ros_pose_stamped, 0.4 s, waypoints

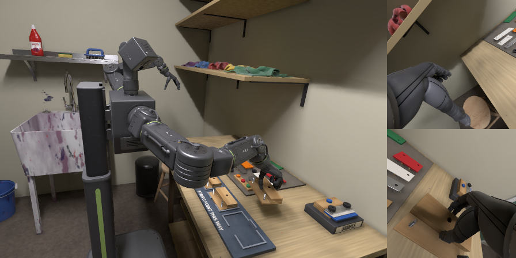R 507 -424 113, 0 -1 -100, 95 -30 1, 41, tips 11 11 104, 20 64 105, 5 65 106, -8 36 47, -18 35 43. L 378 448 373, 0 0 -100, -100 0 0, 81, tips 13 10 103, 18 -89 104, 3 -90 105, -11 -90 102, -24 -88 86. Base. Camera -57 -939 559, 39 87 -31, 92 -39 6
right_pose: {position: {x: 0.5072, y: -0.4235, z: 0.1131}, orientation: {x: 0.807, y: 0.590, z: -0.001, w: 0.005}}
right_gripper: {position: 0.0409}
right_thumb: {thumb_x: 0.0114, thumb_y: 0.0111, thumb_z: 0.1045}
right_index: {index_x: 0.0197, index_y: 0.0644, index_z: 0.1052}
right_middle: {middle_x: 0.0051, middle_y: 0.0648, middle_z: 0.1056}
right_ring: {ring_x: -0.0081, ring_y: 0.0357, ring_z: 0.0472}
right_little: {little_x: -0.0182, little_y: 0.0348, little_z: 0.0433}
left_pose: {position: {x: 0.3781, y: 0.4479, z: 0.3727}, orientation: {x: 0.707, y: -0.707, z: 0.000, w: 0.001}}
left_gripper: {position: 0.0806}
left_thumb: {thumb_x: 0.0126, thumb_y: 0.0104, thumb_z: 0.1033}
left_index: {index_x: 0.0177, index_y: -0.0891, index_z: 0.1042}
left_middle: {middle_x: 0.0034, middle_y: -0.0896, middle_z: 0.1052}
left_ring: {ring_x: -0.0105, ring_y: -0.0901, ring_z: 0.1021}
left_little: {little_x: -0.0236, little_y: -0.0879, little_z: 0.0857}
base: {forward: 0.0000, left: 0.0000, turn_left: 0.000}

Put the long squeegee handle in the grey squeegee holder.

right_pose: {position: {x: 0.3832, y: -0.4844, z: 0.1012}, orientation: {x: 0.739, y: 0.673, z: -0.003, w: -0.001}}
right_gripper: {position: 0.0262}
right_thumb: {thumb_x: 0.0143, thumb_y: 0.0311, thumb_z: 0.1005}
right_index: {index_x: 0.0189, index_y: 0.0543, index_z: 0.1034}
right_middle: {middle_x: 0.0048, middle_y: 0.0554, middle_z: 0.1034}
right_ring: {ring_x: -0.0082, ring_y: 0.0359, ring_z: 0.0471}
right_little: {little_x: -0.0177, little_y: 0.0340, little_z: 0.0439}
left_pose: {position: {x: 0.3781, y: 0.4480, z: 0.3726}, orientation: {x: 0.707, y: -0.707, z: 0.000, w: 0.001}}
